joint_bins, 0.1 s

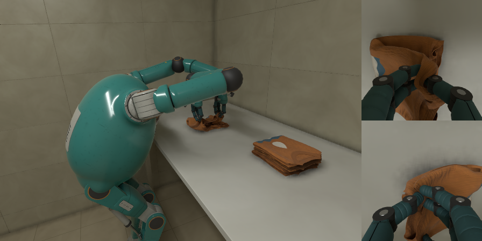R joints 124 49 -82 121 87 -75 11, 427 9 84, 20 14 -97, -1 99 14, 0, tips 0 -5 146, 12 5 147, -12 8 148. L joints 134 28 -100 70 -74 88 -25, 562 7 84, 6 26 -96, 0 -96 -26, 0, tips 0 7 146, 12 -6 147, -12 -6 147. Torso joints 375. Base. Camera -102 -993 490, 36 87 -34, 91 -40 -5

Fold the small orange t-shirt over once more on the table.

126 133 128 132 126 130 127 0 128 128 128 128 128 128 128 128 128 128 125 128 124 128 129 128 0 128 128 128 128 128 128 128 128 128 128 128 128 128
